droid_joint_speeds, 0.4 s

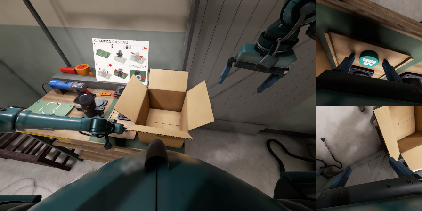R joints 108 65 -84 117 -83 104 -102, 403 -288 367, 15 -7 -99, 42 91 0, 110. L joints 80 53 -125 116 -149 51 -92, 421 231 30, 43 -3 -90, 8 100 0, 80. Torso joints 504. Base. Head -1 48. Camera 108 -1 590, 67 -1 -75, -1 -100 0

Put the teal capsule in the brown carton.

[0.00, 0.00, 0.00, 0.00, 0.00, 0.00, 0.00, 0.00, 0.00, 0.00, 0.00, 0.00, 0.00, 0.00, 0.00, 0.54, 0.000, 0.000, 0.000, 0.000, 0.00, 0.00]
